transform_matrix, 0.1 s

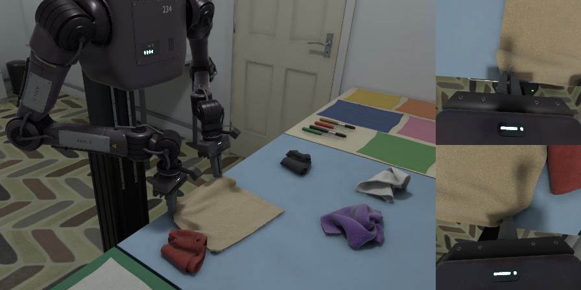R 250 -93 798, 1 1 -100, 23 -97 -1, 0. L 254 117 824, 18 0 -98, 0 -100 0, 5. Base. Camera 852 -689 1425, -53 72 -45, 80 60 2
right matrix: 0.974 0.226 0.008 0.250 0.226 -0.974 0.011 -0.093 0.010 -0.009 -1.000 0.798; gripper: 0.000
left matrix: 0.984 -0.005 0.179 0.254 -0.004 -1.000 -0.004 0.117 0.179 0.003 -0.984 0.824; gripper: 0.005
base: 0.000 0.000 0.000

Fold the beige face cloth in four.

right matrix: 0.994 0.106 0.000 0.254 0.106 -0.994 0.000 -0.103 0.000 0.000 -1.000 0.793
left matrix: 0.984 -0.003 0.178 0.255 -0.002 -1.000 -0.002 0.118 0.178 0.001 -0.984 0.824; gripper: 0.006
